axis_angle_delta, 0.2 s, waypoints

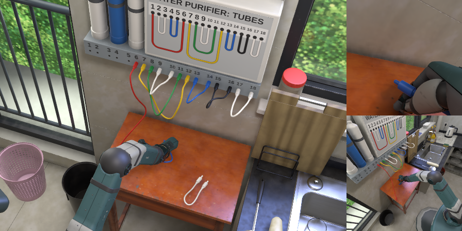R 718 -38 19, 26 24 -94, 89 -44 13, 0, tips 7 48 123, 18 43 123, 6 49 65. Base. Camera -333 -455 1649, 59 22 -78, 40 -91 4

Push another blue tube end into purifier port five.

position: 0.0 0.0 0.0; gripper: 1.1; thumb: 0.5 -2.8 0.2; index: -0.3 2.8 0.4; middle: 0.0 -0.4 0.5
base: 0.0 0.0 0.0
